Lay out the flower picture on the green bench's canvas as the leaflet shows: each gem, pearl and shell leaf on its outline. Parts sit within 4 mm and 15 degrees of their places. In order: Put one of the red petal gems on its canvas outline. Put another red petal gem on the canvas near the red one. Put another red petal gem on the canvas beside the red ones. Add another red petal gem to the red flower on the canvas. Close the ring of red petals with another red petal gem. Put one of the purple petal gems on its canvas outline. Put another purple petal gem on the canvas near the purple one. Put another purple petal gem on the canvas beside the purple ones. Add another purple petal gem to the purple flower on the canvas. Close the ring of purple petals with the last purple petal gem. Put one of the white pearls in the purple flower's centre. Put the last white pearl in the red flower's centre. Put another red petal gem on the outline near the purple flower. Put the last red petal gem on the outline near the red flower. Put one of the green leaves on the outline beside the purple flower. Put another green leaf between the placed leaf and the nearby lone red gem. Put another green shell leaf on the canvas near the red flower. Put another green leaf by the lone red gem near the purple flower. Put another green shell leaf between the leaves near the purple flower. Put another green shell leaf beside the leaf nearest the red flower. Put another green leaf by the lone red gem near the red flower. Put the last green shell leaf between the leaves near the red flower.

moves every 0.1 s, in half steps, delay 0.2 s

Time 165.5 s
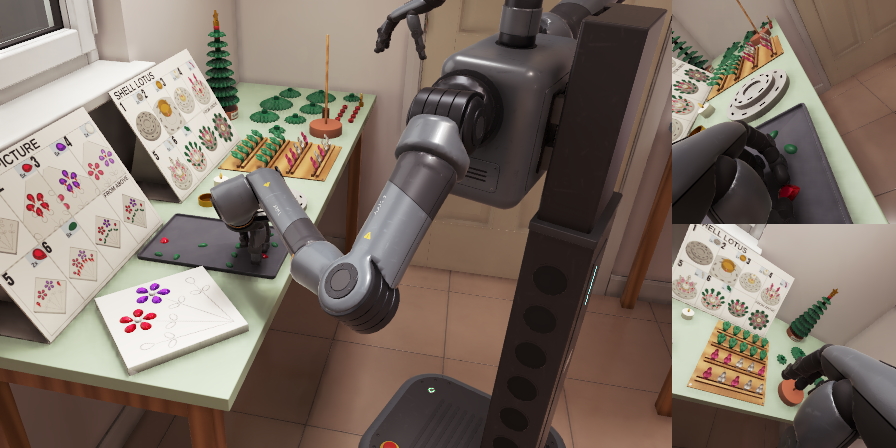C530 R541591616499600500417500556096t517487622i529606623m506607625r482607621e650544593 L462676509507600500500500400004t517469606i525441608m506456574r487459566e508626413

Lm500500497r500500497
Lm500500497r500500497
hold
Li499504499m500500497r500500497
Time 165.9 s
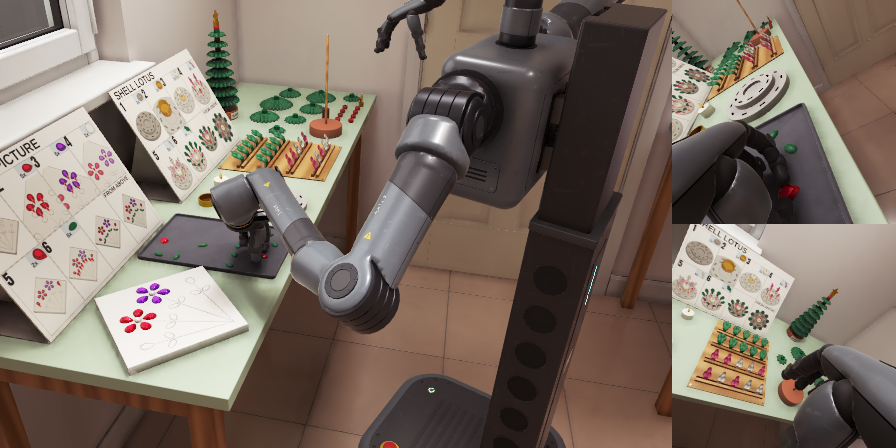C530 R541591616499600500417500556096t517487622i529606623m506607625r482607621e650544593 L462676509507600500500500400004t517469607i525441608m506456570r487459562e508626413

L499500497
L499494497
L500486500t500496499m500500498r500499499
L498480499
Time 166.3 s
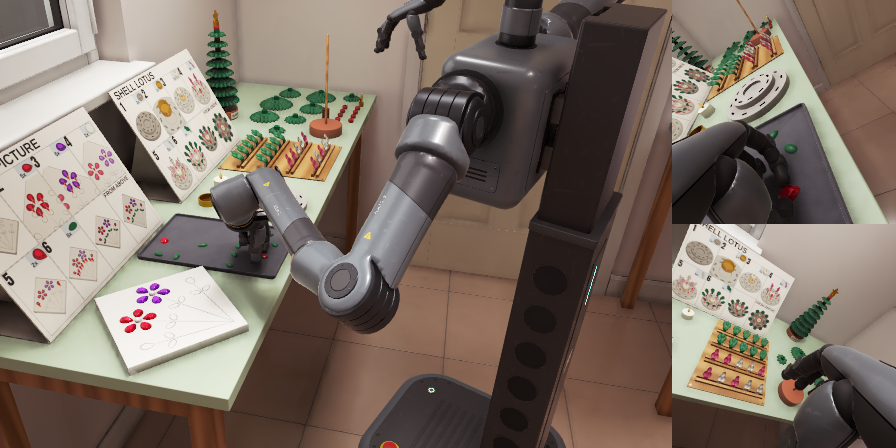C530 R541591616499600500417500556096t517487622i529606623m506607625r482607621e650544593 L462676509507600500500500400004t517469607i525441609m506456567r487459559e508626413

L498476496500502500500
L491476492500506500500
L481476485500512500500
L472482477501520498500
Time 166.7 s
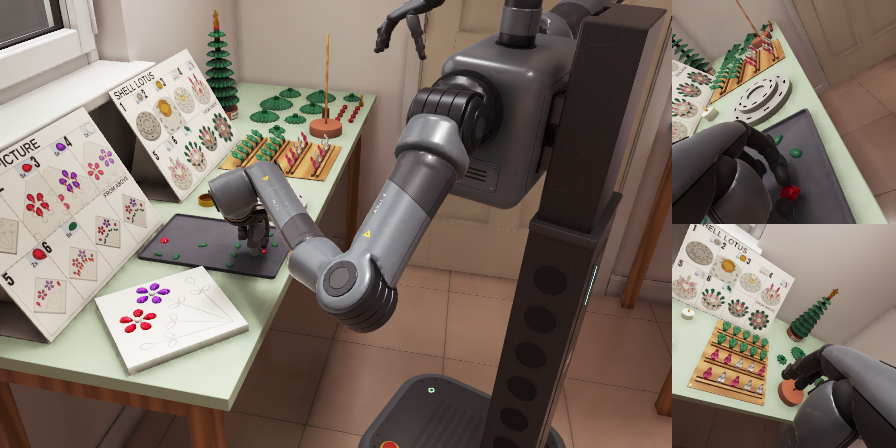C530 R541591616499600500417500556096t517487622i529606623m506607625r482607621e650544593 L462671508507600500499500400004t517469608i525442609m506456565r487458558e507624412

L460488469501526498500
L453494462500530500500
L448498459500532500500
L446498455500534500500
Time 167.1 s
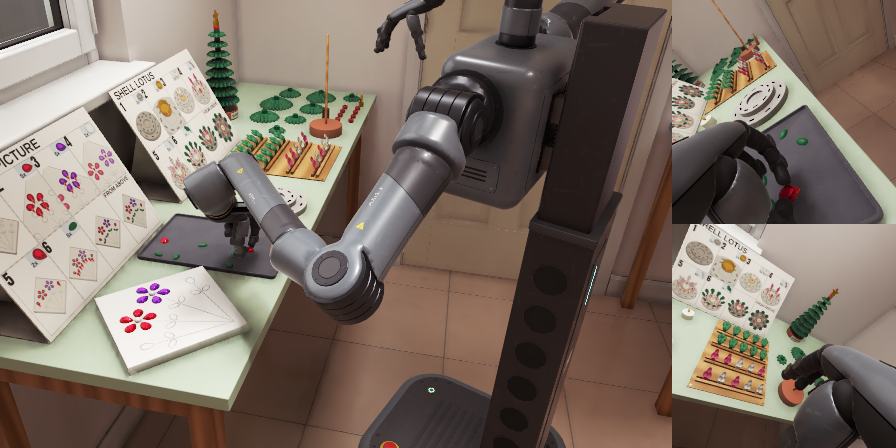C530 R541591616499600500417500556096t517487622i529606623m506607625r482607621e650544593 L455668503507600499483500401004t517469608i525442609m506456565r487458558e503621413

L446498455500536500500
L446500455500536500500
L444500457500534500500
L448500459499532502500
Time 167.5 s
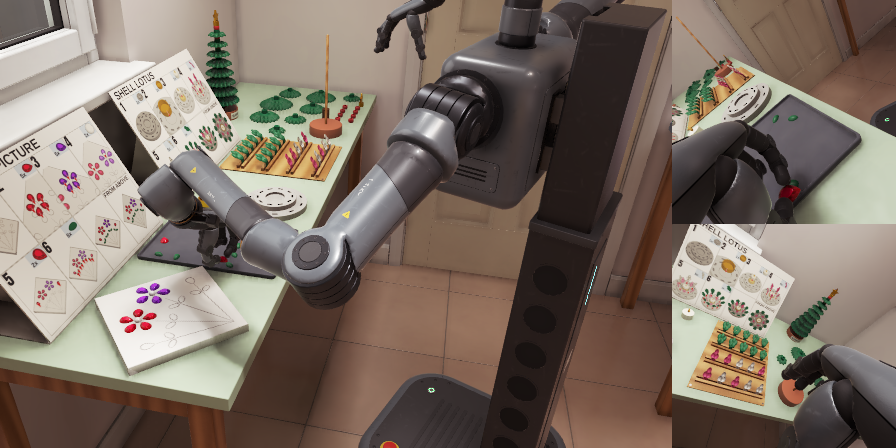C530 R541591616499600500417500556096t517487622i529606623m506607625r482607621e650544593 L443668493507600498458501409004t517469608i525442609m506456565r487458558e495617416

L455500463499530502500
L466500471497522501500
L478498483497514501500
L491500492
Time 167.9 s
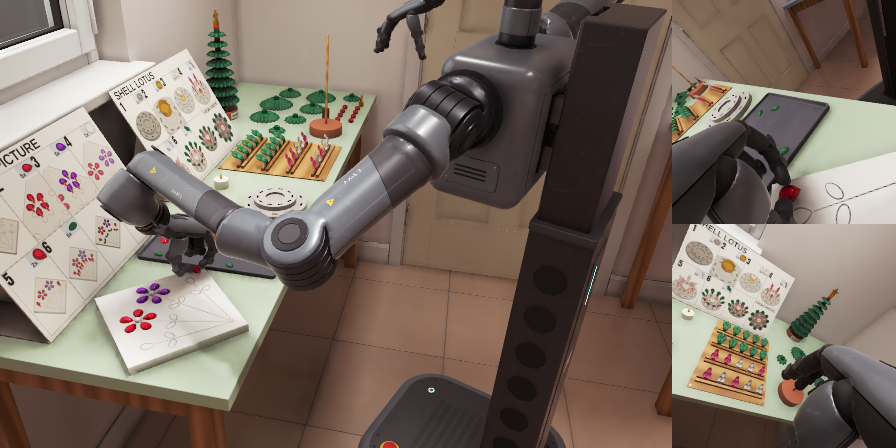C530 R541591616499600500417500556096t517487622i529606623m506607625r482607621e650544593 L433668484506600496438501421004t517469608i525442609m506456565r487458558e487615423

L498500496500502500500
hold
hold
hold
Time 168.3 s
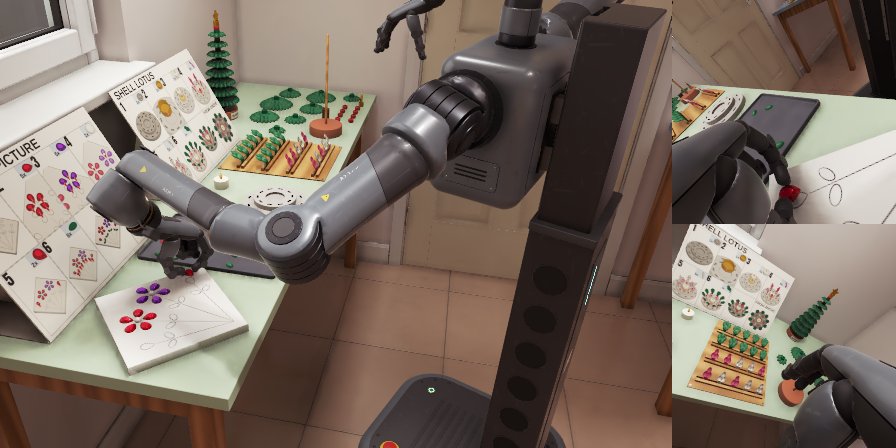C530 R541591616499600500417500556096t517487622i529606623m506607625r482607621e650544593 L431668482506600495435500424004t517469608i525442609m506456565r487458558e485614425

L501510503500496500500
L502520501500492500500
L502520501500492500500
L500514500
L500508500
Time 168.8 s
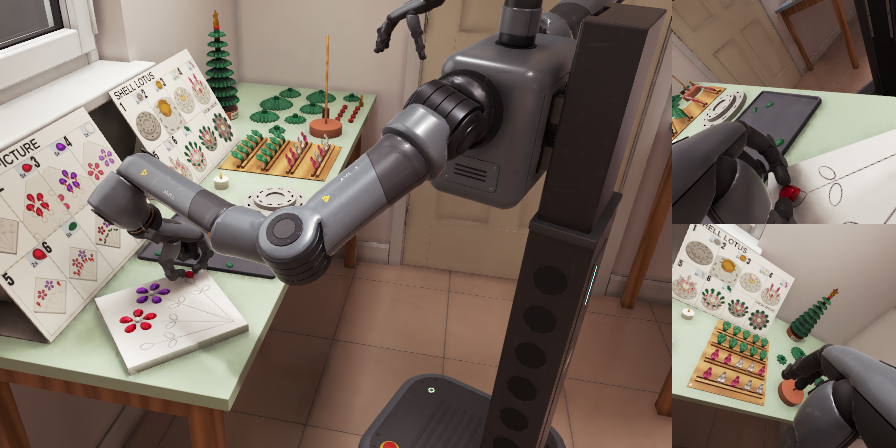C530 R541591616499600500417500556096t517487622i529606623m506607625r482607621e650544593 L431670483506600496437500422004t517469608i525442609m506456565r487458558e486614425

L500506500
hold
hold
hold
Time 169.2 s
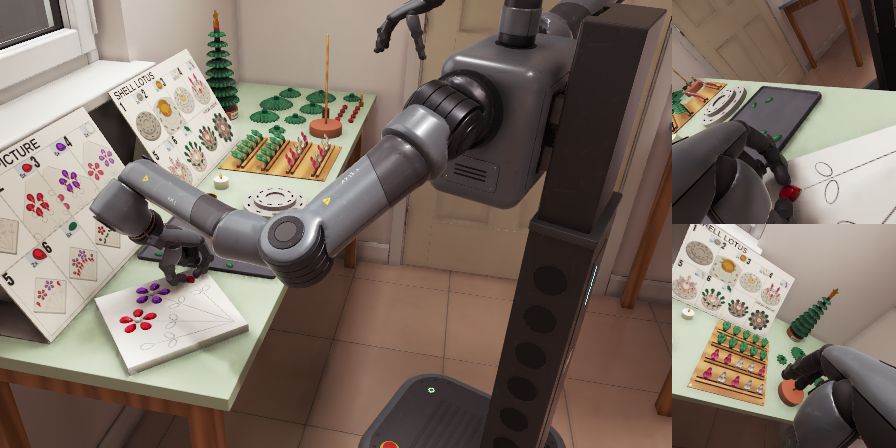C530 R541591616499600500417500556096t517487622i529606623m506607625r482607621e650544593 L431672483506600496438500421004t517469608i525442609m506456565r487458558e486615425

Lt500499500i500501500
L500500500500498500500t500501500i500499500
Lt500502500i500498500
Lt500503500i500497500
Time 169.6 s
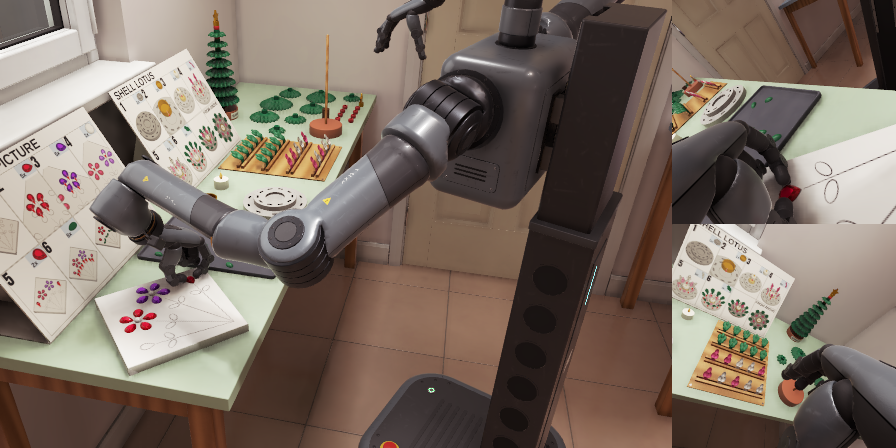C530 R541591616499600500417500556096t517487622i529606623m506607625r482607621e650544593 L431672483506600496439500421004t517469608i525441609m506456565r487458558e486615425

Lt500503500i500497500
Lt500503500i500497500
hold
hold
L501496498
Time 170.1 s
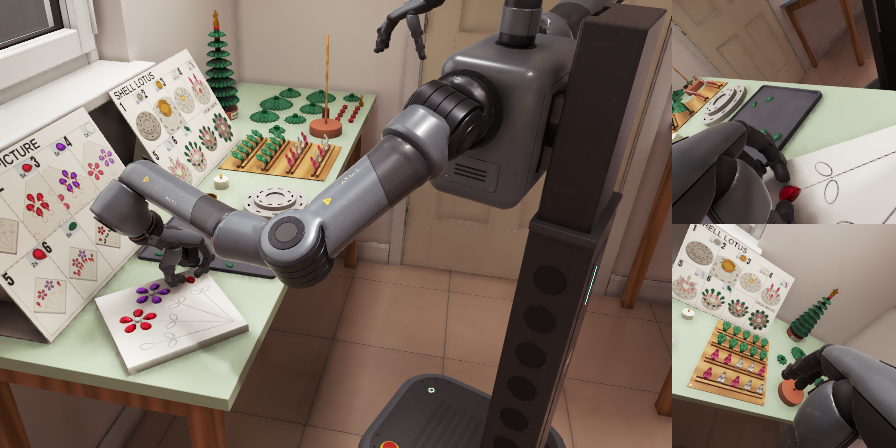C530 R541591616499600500417500556096t517487622i529606623m506607625r482607621e650544593 L431672483506600496439500421009t517473607i525438609m506456565r487458558e486615425

L501490498
L500482500t500499500i500499500m500500504r500501503
L499476502500498500500t500498500m500500506r500501505
L498468506500482500500m500501507r500501506
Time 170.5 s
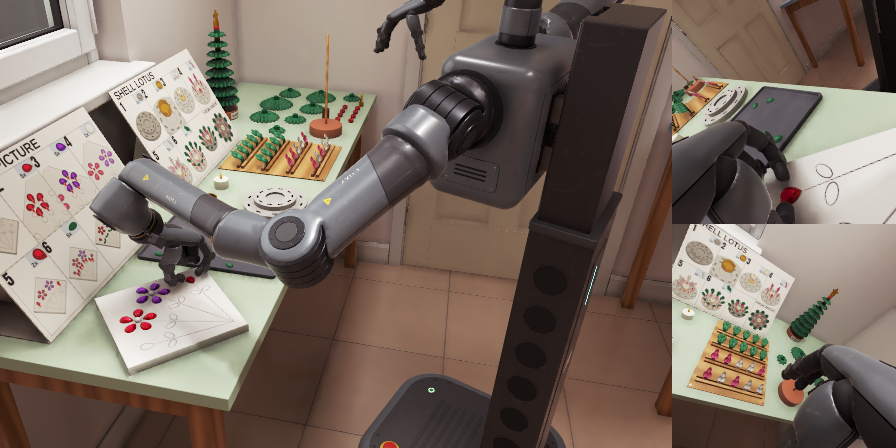C530 R541591616499600500417500556096t517487622i529606623m506607625r482607621e650544593 L431671483506600496439500421010t517473607i525437609m506456565r487458558e486615425

L496462509500462500500m500500506r500500505
L492474516500448500500
L490490520500444500500r500500502
L491500513501462498500m500500501
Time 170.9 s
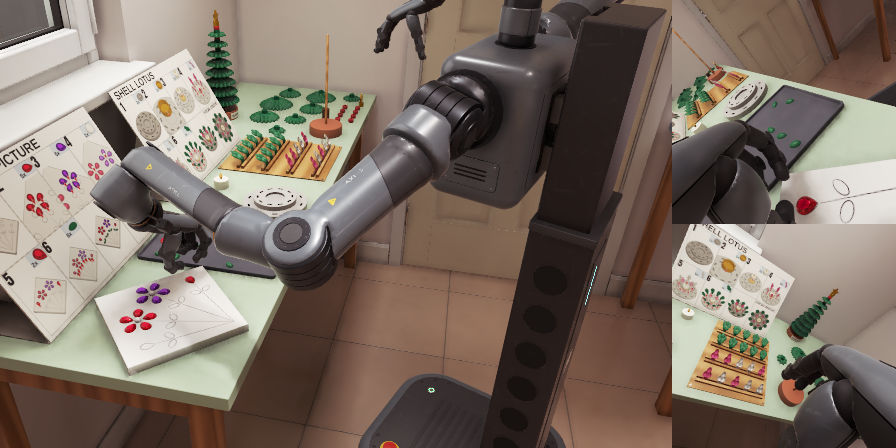C530 R541591616499600500417500556096t517487622i529606623m506607625r482607621e650544593 L430664484506600497455500410009t517472607i525436609m506457573r487460565e488614421

L497500505
L499500502502498501500
hold
hold
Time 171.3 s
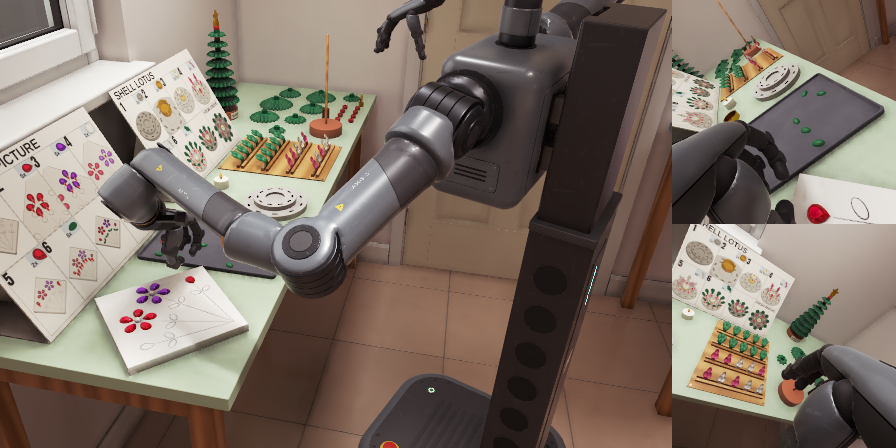C530 R541591616499600500417500556096t517487622i529606623m506607625r482607621e650544593 L429663487508600498476500403008t517471607i525436609m506456575r487460566e491615418

L495500511500474500500t500502500i500498499
L488500523498446499500
L487500527500434500500i500498500
L487500527500434500500
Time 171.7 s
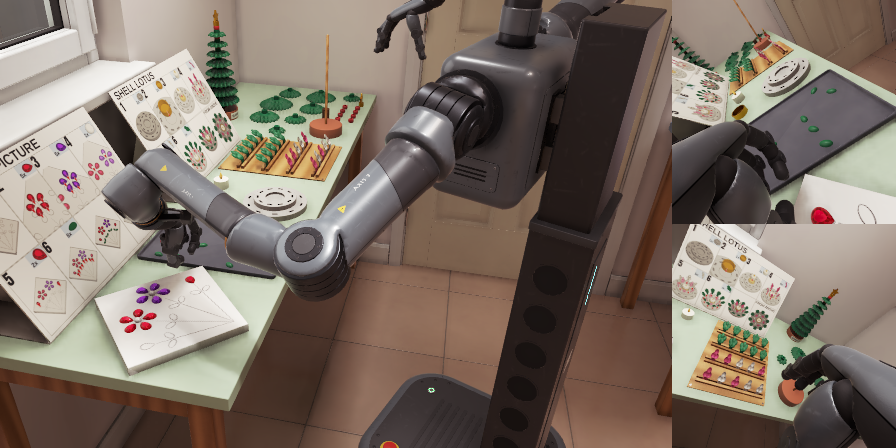C530 R541591616499600500417500556096t517487622i529606623m506607625r482607621e650544593 L428663488507600499489500401010t517472607i526435609m506456575r487460566e492615418

L485500526500434500500
L484500528500434500500
L486502529501434503500
L486500529501434503500
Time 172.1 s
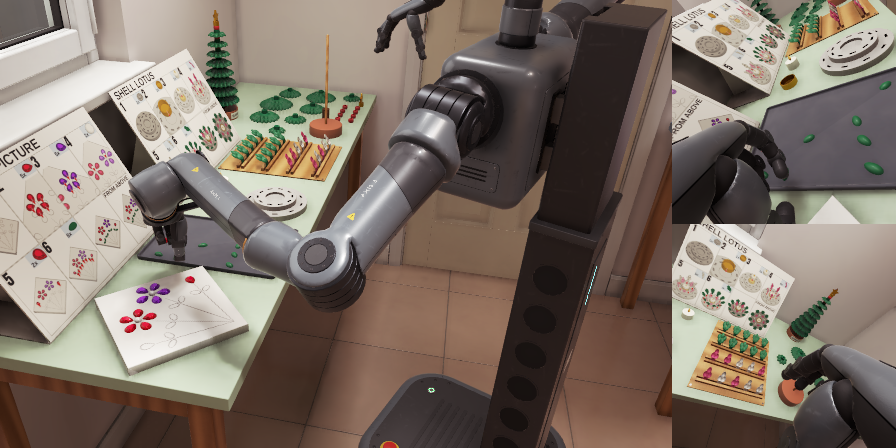C530 R541591616499600500417500556096t517487622i529606623m506607625r482607621e650544593 L424663494507600502538499407011t517473607i526434609m506456575r487460566e497617415

L486500529500434500500
L483500530500432500500
L484502528499432502500
L484500528499434502500
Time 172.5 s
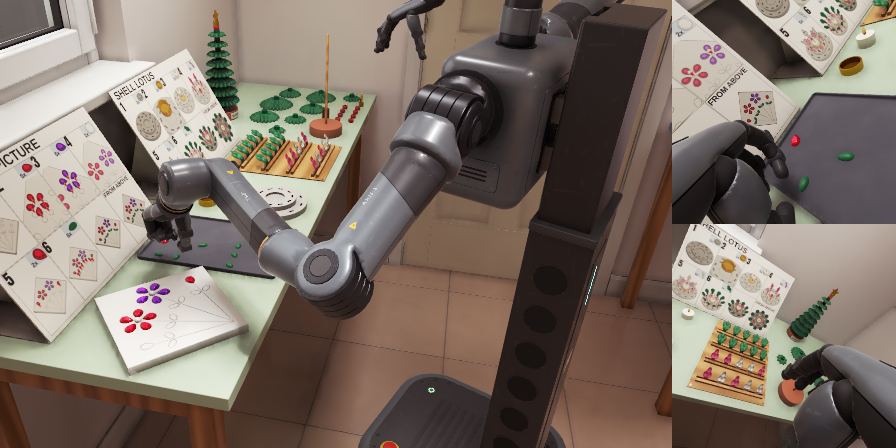C530 R541591616499600500417500556096t517487622i529606623m506607625r482607621e650544593 L421663500505600506577499436011t517473607i526434609m506456575r487460566e499623417

L484500528500434500500
L484500528500434500500
L484502528499434502500
L486502529497434501500
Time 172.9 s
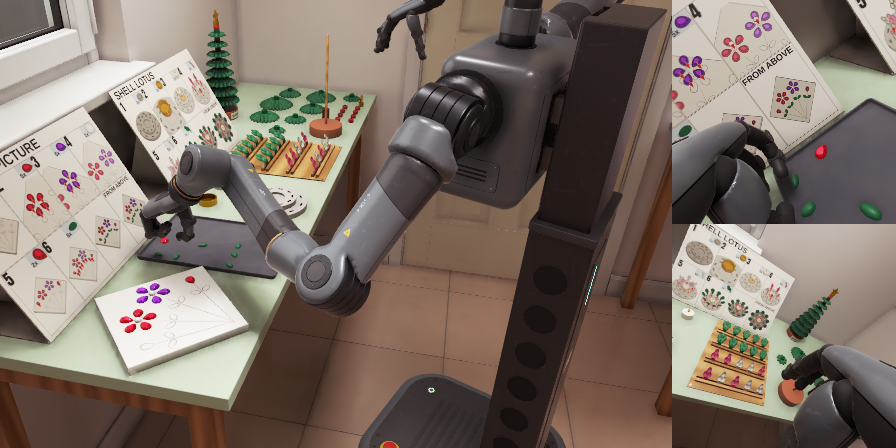C530 R541591616499600500417500556096t517487622i529606623m506607625r482607621e650544593 L418663507502600508598499480011t517473607i526434609m506456575r487460566e499631428

L486502529498434499500
L485502531498432499500
L486508529497434501500
L486516529497434501500
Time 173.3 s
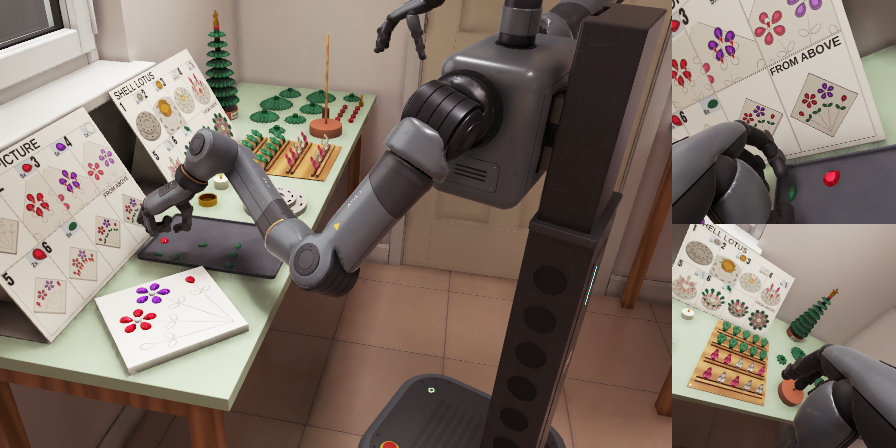C530 R541591616499600500417500556096t517487622i529606623m506607625r482607621e650544593 L414664513499600508596499529011t517473607i526434609m506456575r487460566e496636446

L487520527500434500500
L487520527500436500500
L490522520498446499500
L493520515498458499500
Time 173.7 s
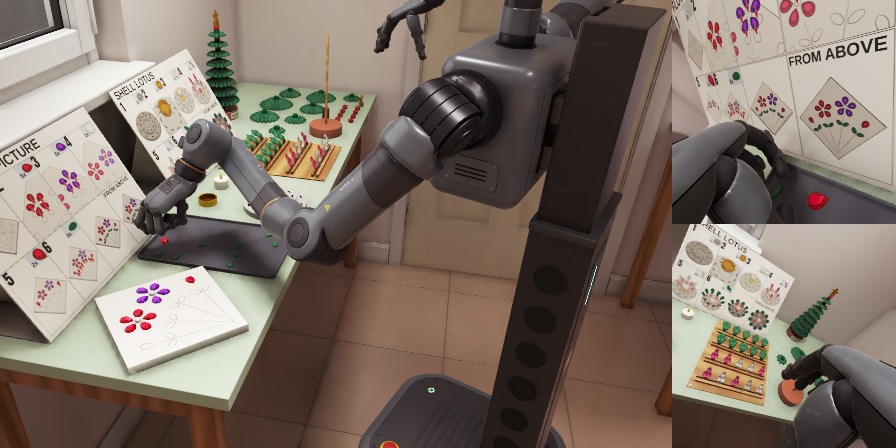C530 R541591616499600500417500556096t517487622i529606623m506607625r482607621e650544593 L411667519495600506571499571011t517473607i526434609m506456575r487460566e493635466

L497512508499476502500
hold
L501500498500500500500
hold
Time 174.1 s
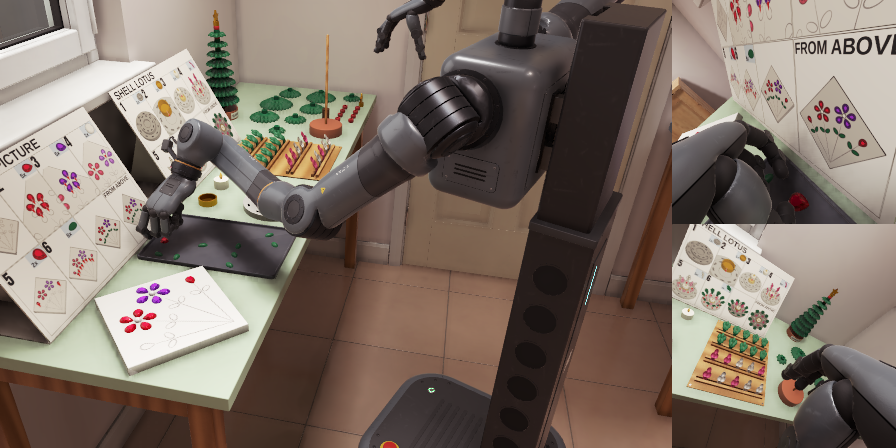C530 R541591617499600500417500556096t517487622i529606623m506607625r482607621e650544593 L410670521494600503550500587011t517473607i526434609m506456575r487460566e491631479

L500502500
L502514501
L503526502
L503526499
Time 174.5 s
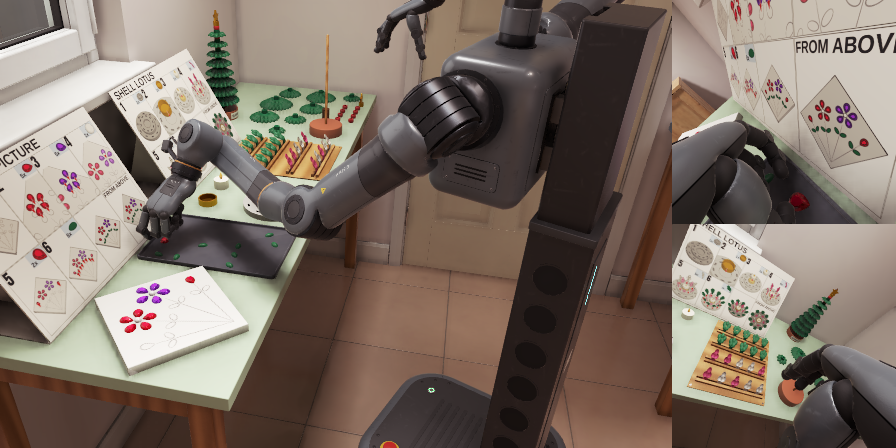C530 R541591616499600500417500556096t517487622i529606623m506607625r482607621e650544593 L410671521494600504550500586011t517473607i526434609m506456575r487460566e491631479

L500518500
L500512500
L502508501
L502508501t501500500
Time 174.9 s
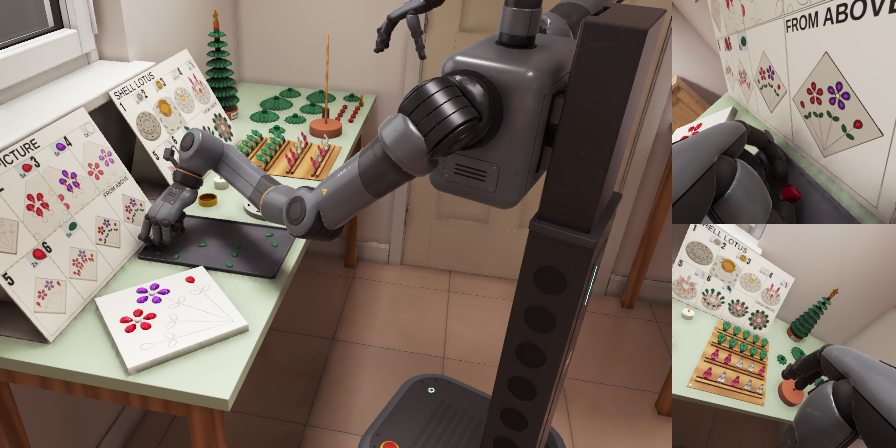C530 R541591616499600500417500556096t517487622i529606623m506607625r482607621e650544593 L410675521494600503550500586011t517473607i526434609m506456575r487460566e492632479

hold
hold
Lt500496501i499505501
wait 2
Li499505500
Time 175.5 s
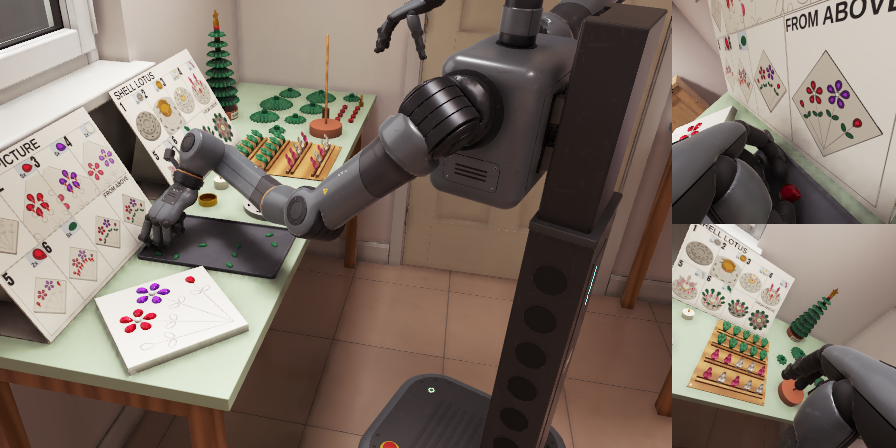C530 R541591616499600500417500556096t517487622i529606623m506607625r482607621e650544593 L410676521493600504550500586010t517473607i526435609m506456575r487460566e492632480

Lt500498500i499505500
Li499505500
Lt500501499i500501499
Lt501498499i500503498m500500498r500500498
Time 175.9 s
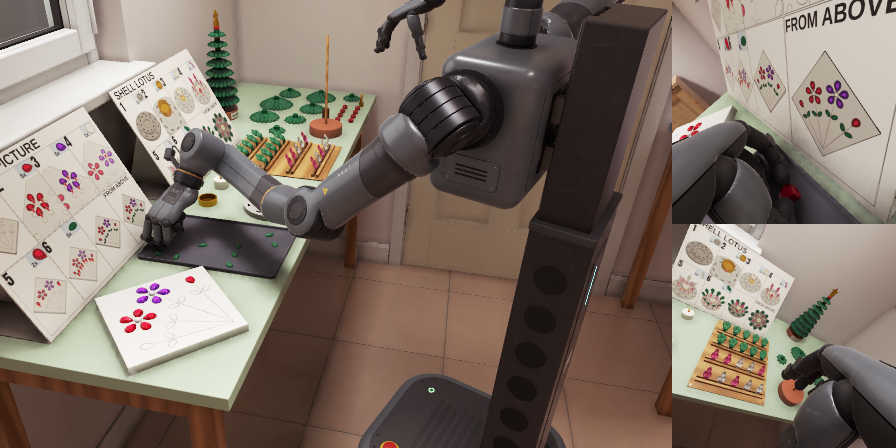C530 R541591616499600500417500556096t517487622i529606623m506607625r482607621e650544593 L410675522493600504550500586004t517470608i525440609m506456575r487460566e492632480

Lm500500497r500500497
Lt501497499i500504499
Lm500500497r500500497
Lm500500497r500500497
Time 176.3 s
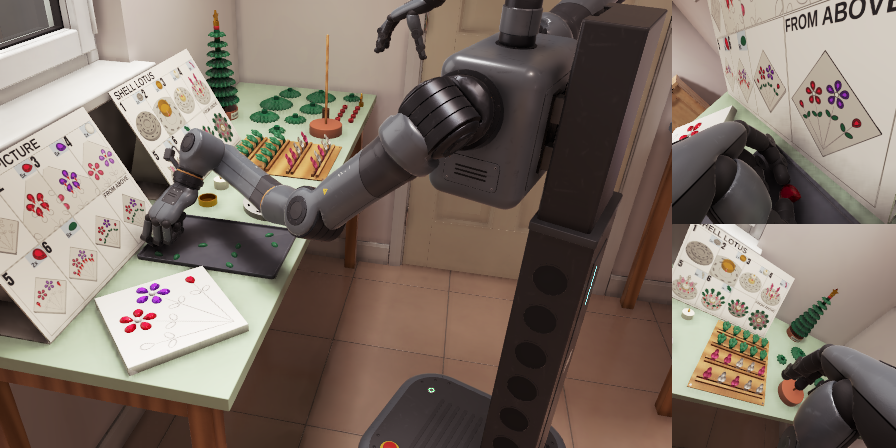C530 R541591616499600500417500556096t517487622i529606623m506607625r482607621e650544593 L410676522493600504550500586005t517470607i525441609m506456572r487460564e492632480

hold
L501506498m500500497r500500497
L501502498
L501496498m500500497r500499498
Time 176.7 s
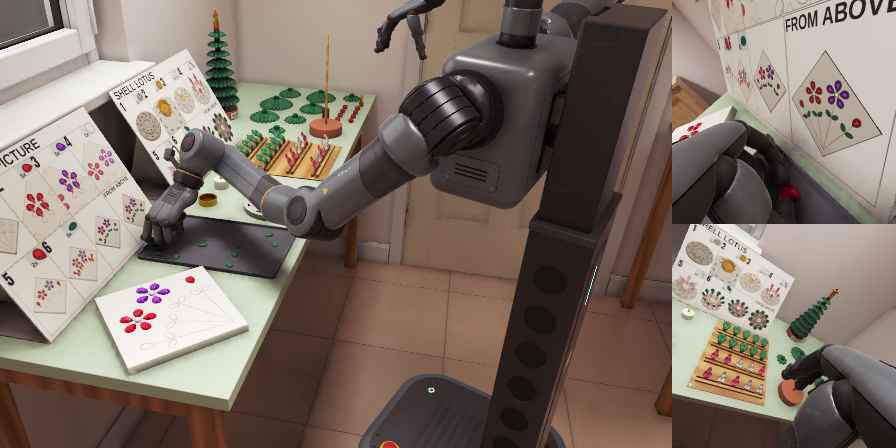C530 R541591616499600500417500556096t517487622i529606623m506607625r482607621e650544593 L410675522493600504550500586005t517470607i525441609m506456569r487460561e492632480

L500488500
L501480498e493496493
L502474494500502500500
L502476482500506500500
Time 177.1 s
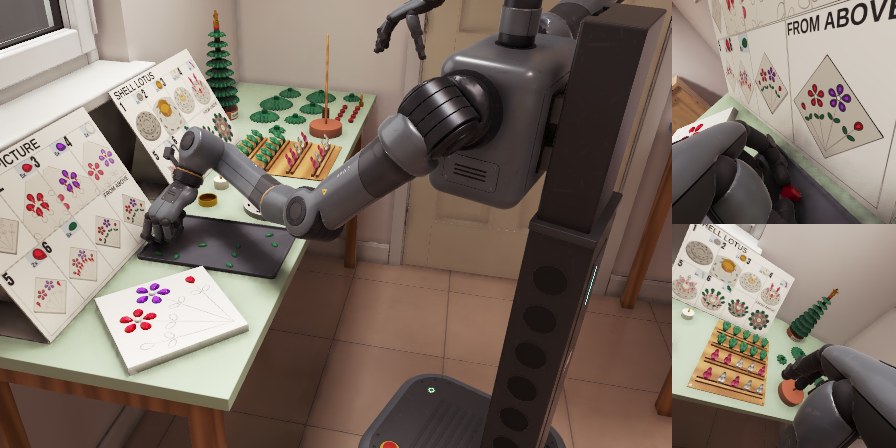C530 R541591616499600500417500556096t517487622i529606623m506607625r482607621e650544593 L410674521494600504550500586005t517470607i525441609m506456566r487459559e492632479

L503478473500512500500
L506482458500520500500
L507486445500526500500
L507492433500530500500
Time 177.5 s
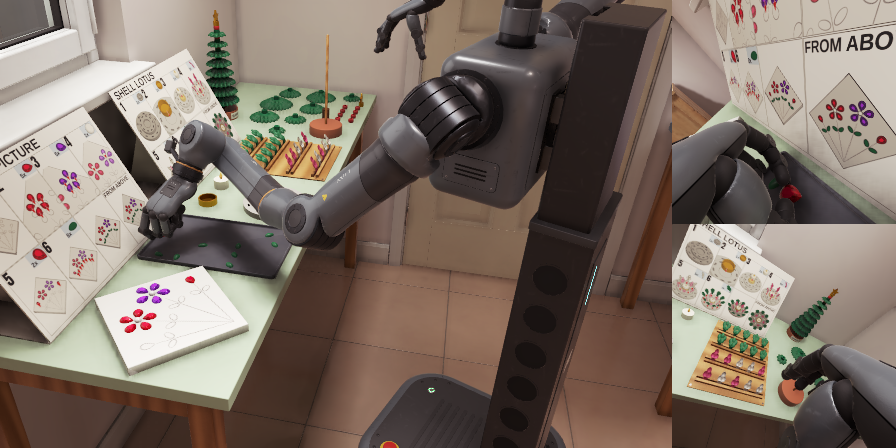C530 R541591617499600500417500556096t517487622i529606623m506607625r482607621e650544593 L411669517494600504556500583005t517470607i525441609m506456566r487459559e491633474

L508498424500534500500
L509500420500534500500
L511500421500536500500
L509500423500536500500e534496400
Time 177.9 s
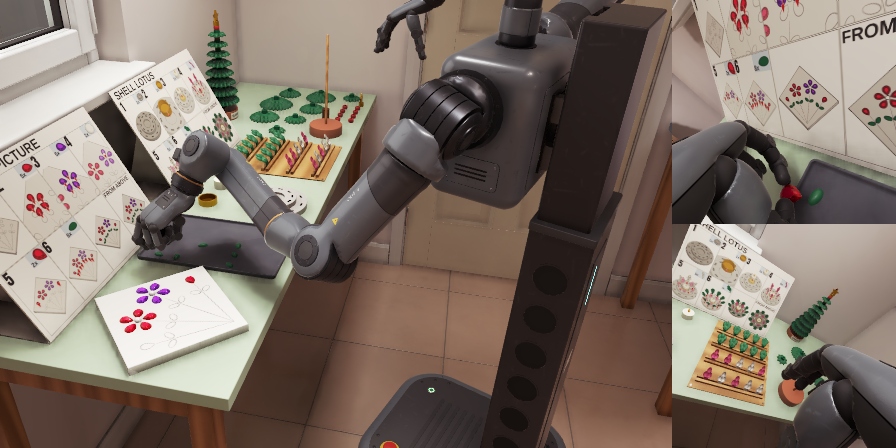C530 R541591616499600500417500556096t517487622i529606623m506607625r482607621e650544593 L413668502495600505574500567005t517470607i525441609m506456566r487459559e496638457

L509500423500536500500
L509500420500536500500
L511500421500536500500
L511498421500536500500
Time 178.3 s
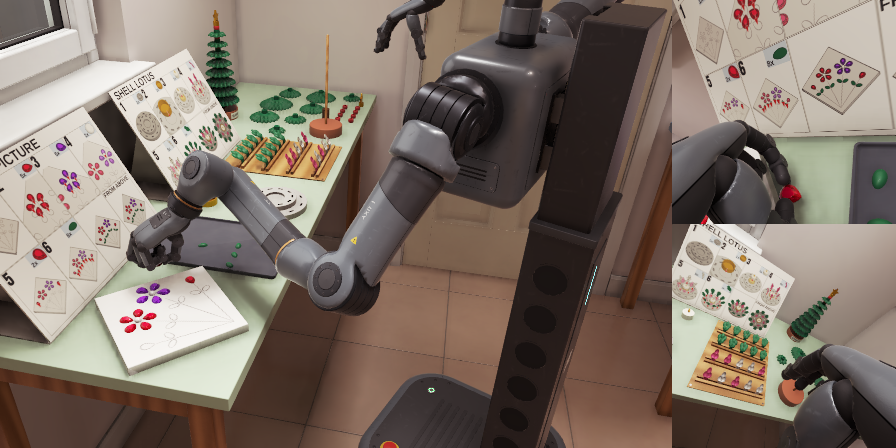C530 R541591616499600500417500556096t517487622i529606623m506607625r482607621e650544593 L415668485497600506589500545005t517470607i525441609m506456566r487459559e504638436

L511498421500536500500
L509500423500536500500
L509500423500536500500e541458429
L509500423500536500500
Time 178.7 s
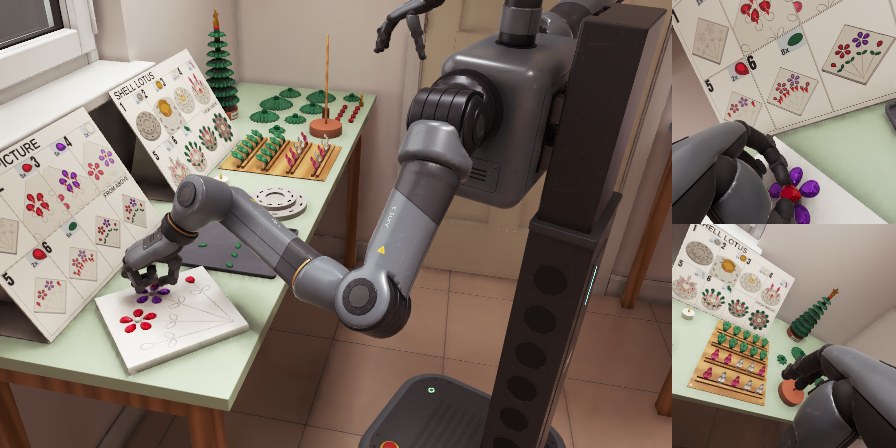C530 R541591616499600500417500556096t517487622i529606623m506607625r482607621e650544593 L418668468499600507598500519005t517470607i525441609m506456566r487459559e514633418

L509500423500536500500
L508500422500536500500
L509500423500536500500
L509500427500534500500
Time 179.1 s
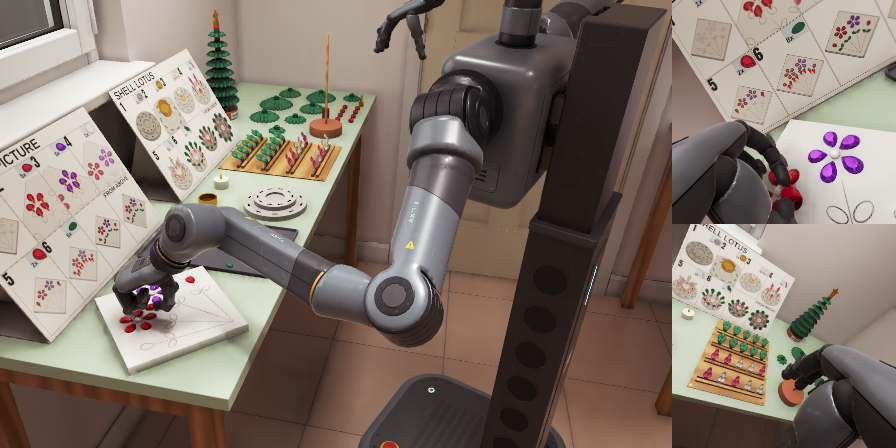C530 R541591616499600500417500556096t517487622i529606623m506607625r482607621e650544593 L420668451501600507600500492005t517470607i525441609m506456566r487459559e522624404

L507500438500530500500
L505500451500522500500
L503500469500514500500
L503500485
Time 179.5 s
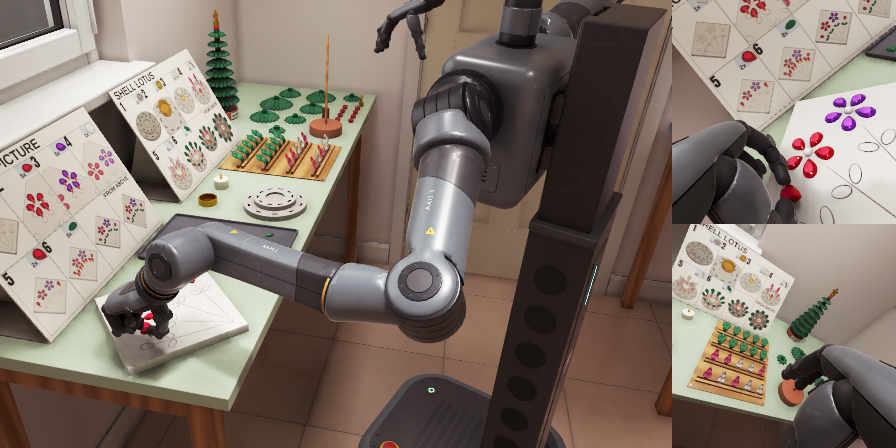C530 R541591616499600500417500556096t517487622i529606623m506607625r482607621e650544593 L422668436502600506595500468005t517470607i525441609m506456566r487459559e527613396

L500500496501502498500
hold
L500500500500500500500
hold
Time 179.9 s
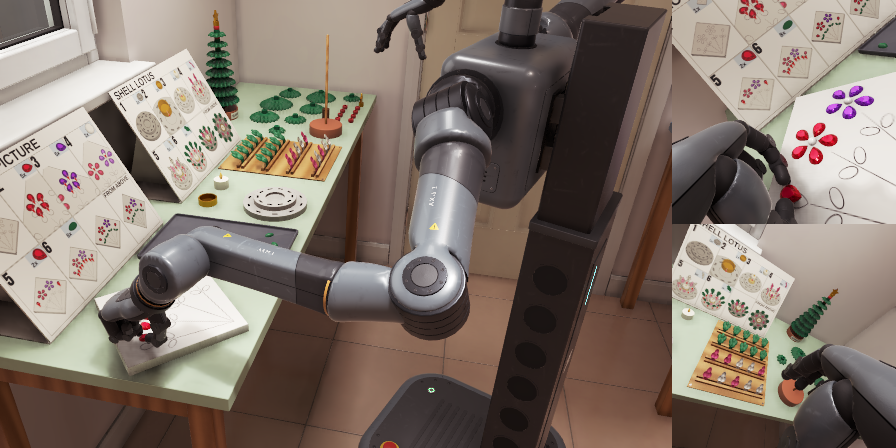C530 R541591616499600500417500556096t517487622i529606623m506607625r482607621e650544593 L422668433503600507593500464005t517470607i525441609m506456566r487459559e528611394

L500506500500502500500
L500514500500504500500
L498518499500504500500t500497499i500504497m500499499r500499499
L497516501
L497512501500502500500
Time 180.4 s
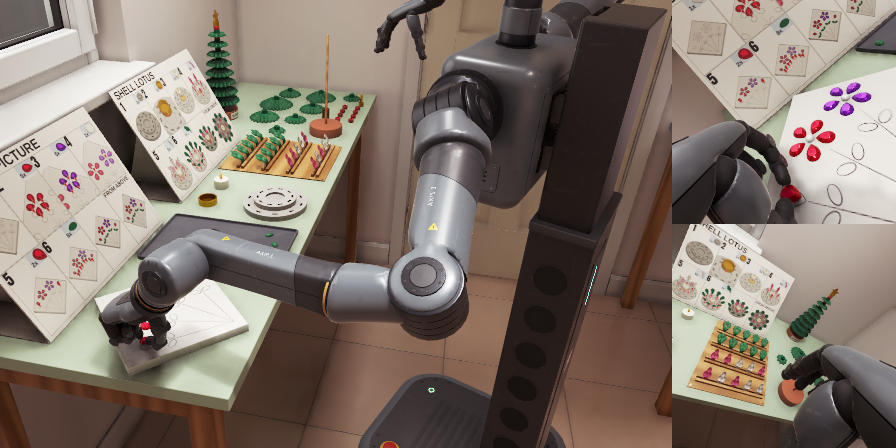C530 R541591616499600500417500556096t517487622i529606623m506607625r482607621e650544593 L422670433503600506593500462005t517470607i525441609m506456566r487459559e528611394

L500508500
hold
hold
hold
